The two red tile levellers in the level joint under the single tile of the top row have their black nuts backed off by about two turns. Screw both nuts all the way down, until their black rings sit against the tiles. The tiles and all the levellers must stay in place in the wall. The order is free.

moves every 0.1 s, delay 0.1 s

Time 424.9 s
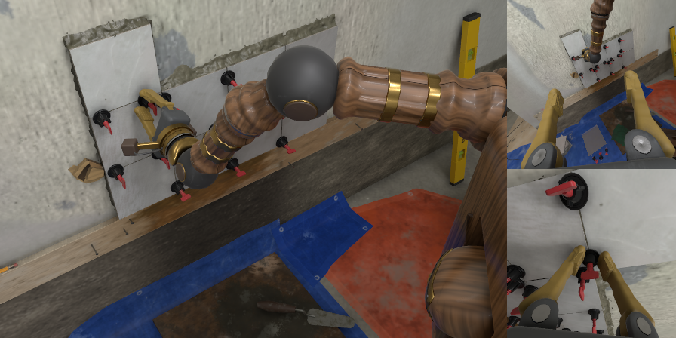C546 R444661451445501584539412526022e518600383 L492645314480507598598507520100e512577220

R504495499483500527500
R504496499483500527500
R504496499483500528500e500511515
R504496499483500528500e501510516
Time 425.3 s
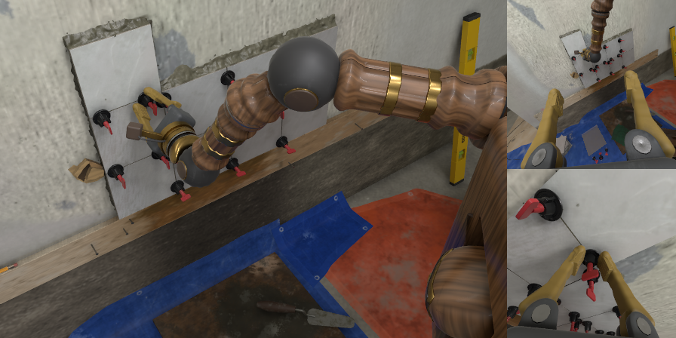C546 R444661451445501584563435542022e518598386 L492645314480507598598507520100e512577220

R505496500483501527500
R505497500483501527500
R505497500483501527500
R505497500483500527500
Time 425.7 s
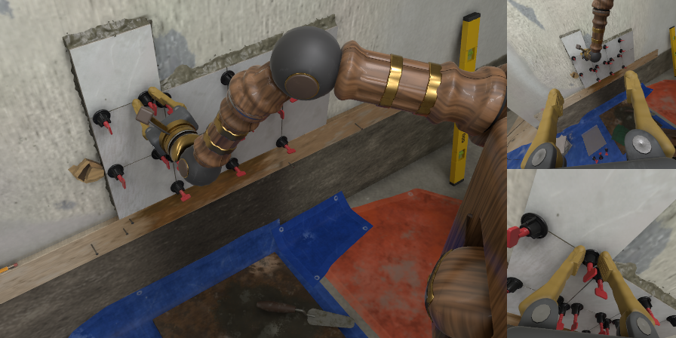C546 R445660452445501584579468552022e519597390 L492645314480507598598507520100e512577220

R505497500486500522500
R504498499492500514500
hold
hold
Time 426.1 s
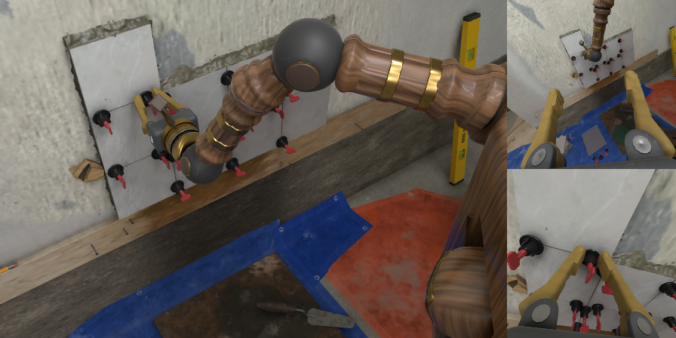C546 R445660452445501583583498555022e520596393 L492645314480507598598507520100e512577220

hold
hold
R503498499500500501510
hold
hold
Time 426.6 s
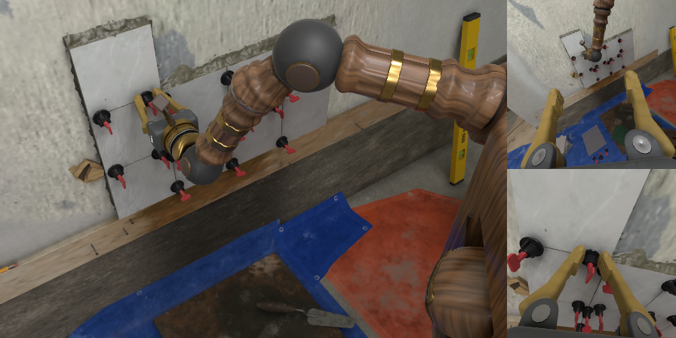C546 R445660452445500584584500555023e520596393 L492645314480507598598507520100e512577220

R502499499
R502500499503500494500
R501500499509500484500
R501501500515500476500e496516495
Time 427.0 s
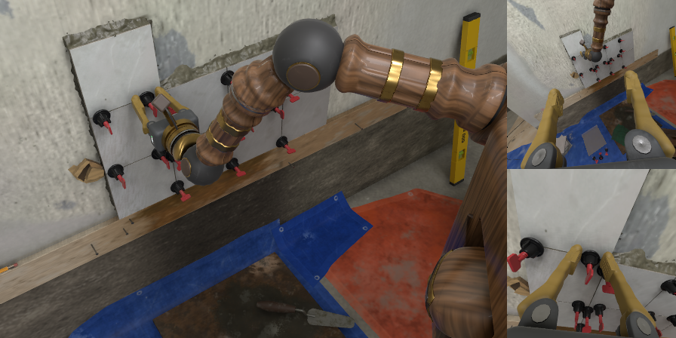C546 R445660452445500584584499555032e520596393 L492645314480507598598507520100e512577220

R501501500519500471500
R501502500520500470500
R501501499520500469500
R500500498520500469500
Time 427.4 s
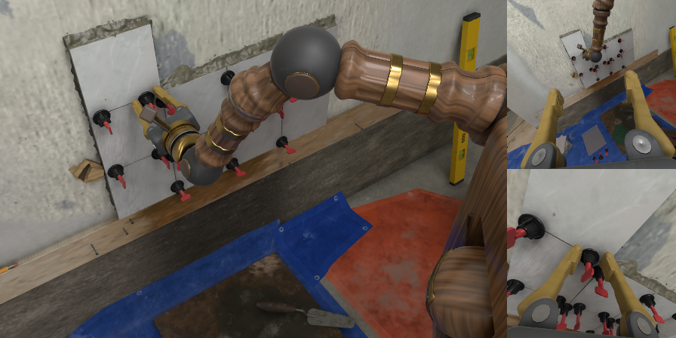C546 R445661452445500584578463551032e519597389 L492645314480507598598507520100e512577220

R500500499519500469500
R501501499519500469500e497517495
R501502499519500469500
R501502500520500469500
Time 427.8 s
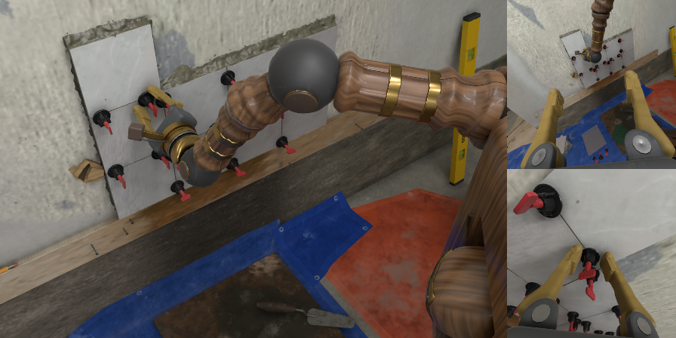C546 R444661452445500584557427538032e518599385 L492645314480507598598507520100e512577220

R501501500520500469500
R501501499520500469500
R501500499520500470500
R501501499519500470500e497519500
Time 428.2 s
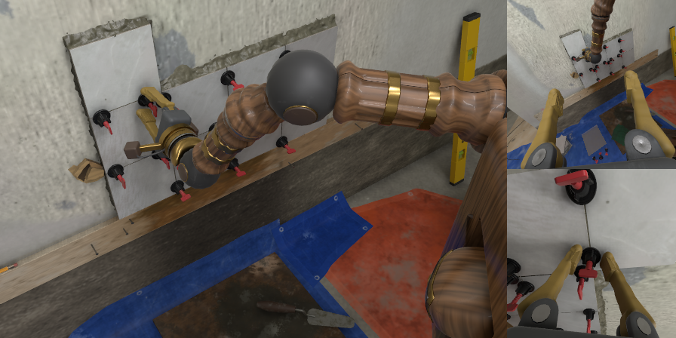C546 R444662452445500584526405517032e517601381 L492645314480507598598507520100e513577220

R501502500519500470500
R501501500519500469500
R501501499520500469500
R501501499520500469500
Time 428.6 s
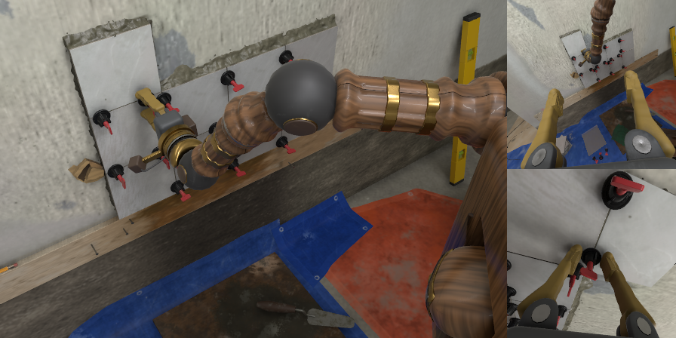C546 R444663452445500584490401494032e517603379 L492645314480507598598507520100e512577220

R501502499520500469500
R501501499516500475500
R501499499510500485500
R502499500
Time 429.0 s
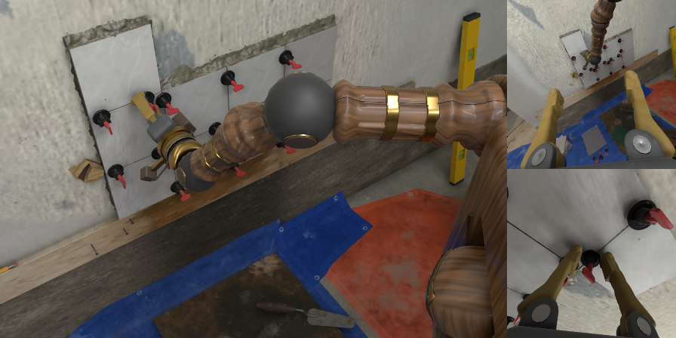C546 R443664452445500584457414472032e517605376 L492645314480507598598507520100e512577220

R502499500501500498500
R502499499
hold
R503499499500500500478
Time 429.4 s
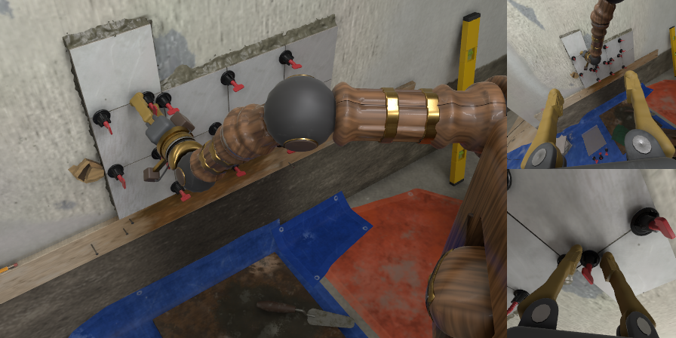C546 R443664452445500584452418469032e517606375 L492645314480507598598507520100e512577220

hold
hold
hold
hold
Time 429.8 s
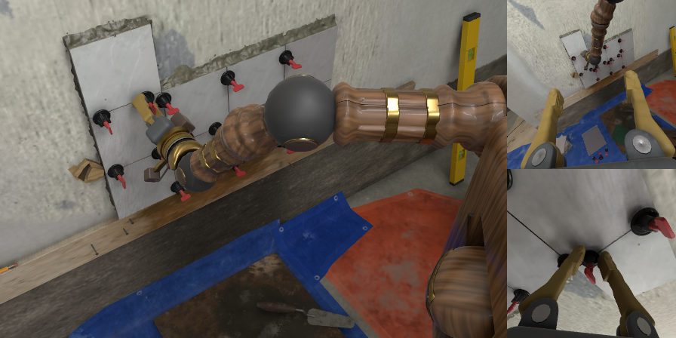C546 R443664452445500584452418469023e517606375 L492645314480507598598507520100e512577220

R503498498
R504498496499500502500
R504497495494500509500
R503497495489500518500e500507510
R502496495485500524500e500506513
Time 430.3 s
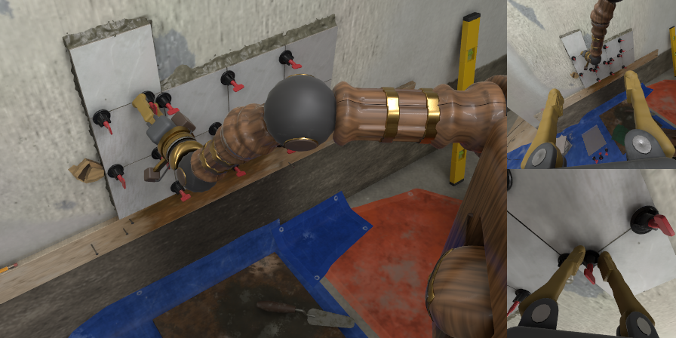C546 R444664452445500584454416470023e517605375 L492645314480507598598507520100e512577220

R502496496483500527500
R502496497483500527500
R502496497483500528500
R502495497483500528500
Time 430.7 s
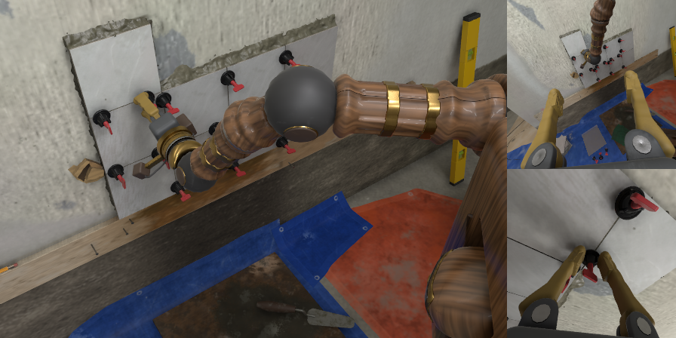C546 R443663451445500584480403488022e517603378 L492645314480507598598507520100e513577220

R502495498482500528500
R503495498482500528500
R503495498483500528500e500507516
R503496498483500528500e500508515
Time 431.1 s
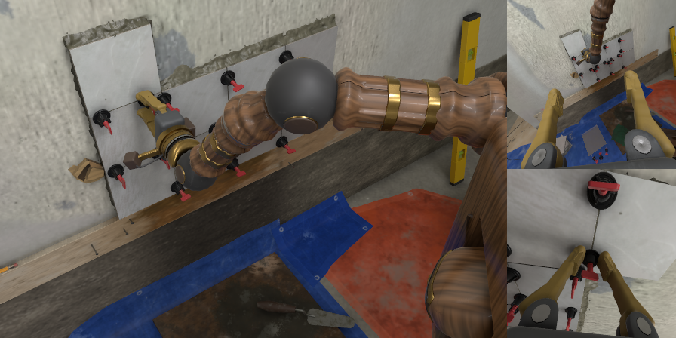C546 R443662451445501584512401509022e517602379 L492645314480507598598507520100e513577220

R503496499483500528500e501507515
R504496499482500528500
R504496499483500527500
R504496500483500527500
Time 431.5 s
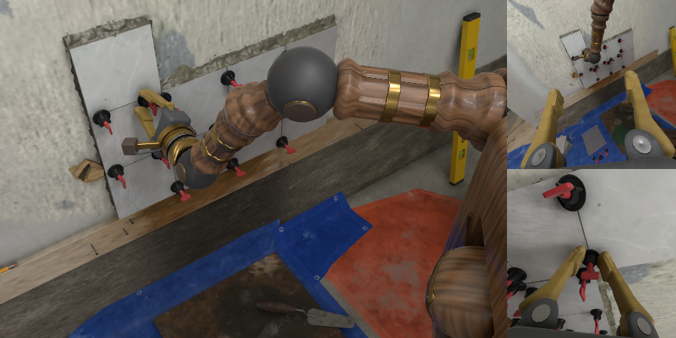C546 R444661451445500584542414528022e518600383 L492645314480507598598507520100e512577220

R504496500483500528500
R504496500482501528500
R504496500483501528500
R505497500483501527500e501510515
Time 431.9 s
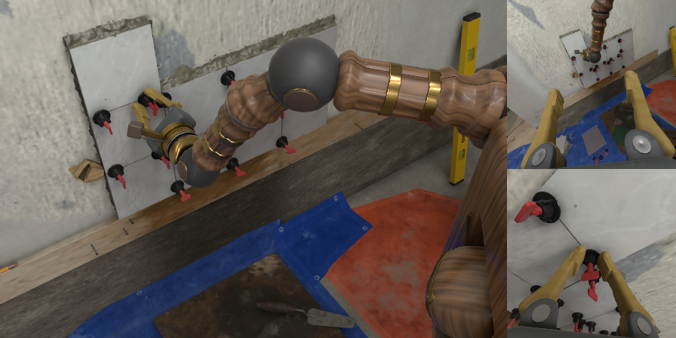C546 R444661451445500584566439544022e518598386 L492645314480507598598507520100e512577220

R505497500483500527500
R505497501483500527500
R505497501484500526500
R504498500489500518500
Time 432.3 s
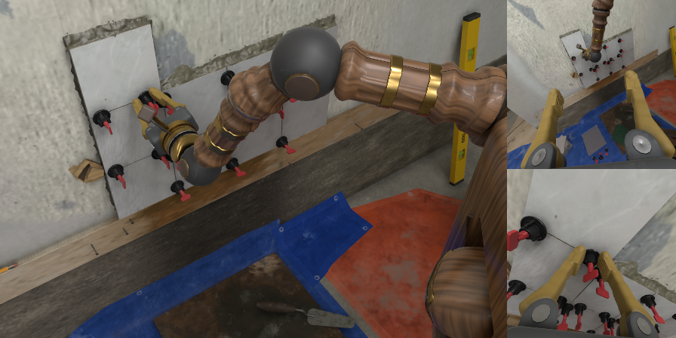C546 R445660452445501584580473553022e519597390 L492645314480507598598507520100e513577220

hold
R503498500498500503500
hold
hold
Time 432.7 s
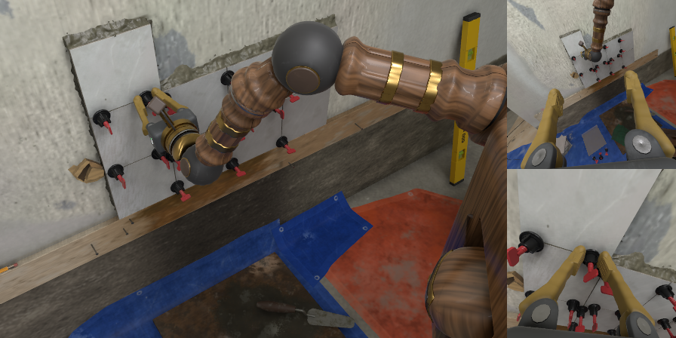C546 R445660452445501583583491555021e519596392 L492645314480507598598507520100e513577220

hold
R502498499501500500510
hold
R502499499
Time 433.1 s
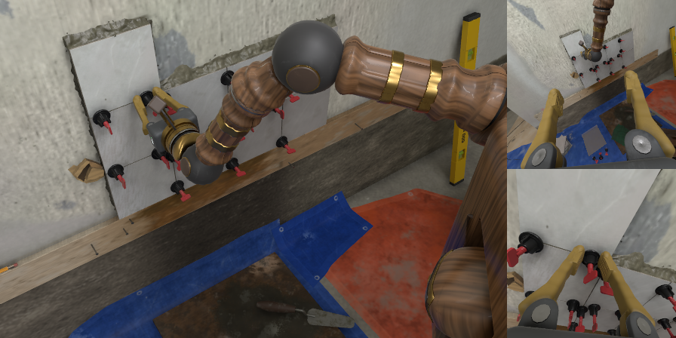C546 R445660452445500583583491555031e520596392 L492645314480507598598507520100e513577220

hold
R502500500503501495500
R501500500509500485500
R501501499515500476500
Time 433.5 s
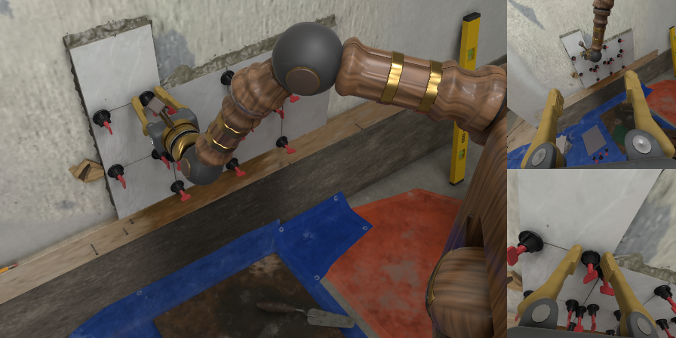C546 R445660452445500584583488554032e519596391 L492645314480507598598507520100e513577220

R501501499518500472500e496517494
R501501499519500470500
R501501500519500470500
R501501499519500470500
